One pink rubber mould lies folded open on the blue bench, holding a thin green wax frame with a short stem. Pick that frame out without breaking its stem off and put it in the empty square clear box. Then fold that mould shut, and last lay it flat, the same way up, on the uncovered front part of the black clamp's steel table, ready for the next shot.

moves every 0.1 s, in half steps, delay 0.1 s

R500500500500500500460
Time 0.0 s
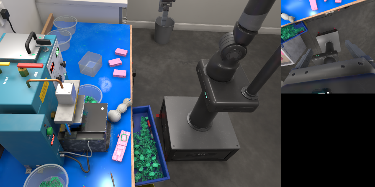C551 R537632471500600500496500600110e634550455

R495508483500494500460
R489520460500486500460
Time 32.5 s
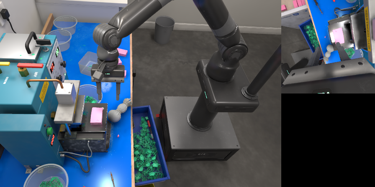C551 R485656365501595469400500496054e558578447

hold
hold
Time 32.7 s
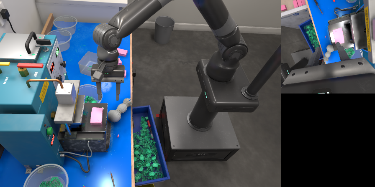C551 R485656365501595469400500496054e558578447

hold
hold
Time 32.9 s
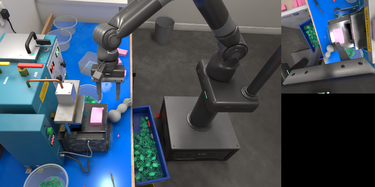C551 R485656365501595469400500496054e558578447

done
